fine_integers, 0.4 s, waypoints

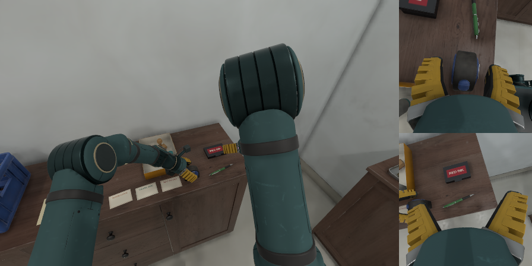R 532 -362 193, 70 -8 -71, -11 -99 0, 87. L 589 -167 52, -1 -67 -74, -100 1 0, 63. Camera 90 -29 716, 72 -26 -65, -34 -94 0
53199,-36156,19295,28598,-1486,11822,8715,58949,-16735,5213,17844,-17945,6886,6308

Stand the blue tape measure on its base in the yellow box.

53216,-36167,19313,28599,-1489,11825,8720,59016,-17479,4541,17840,-17950,6881,2317
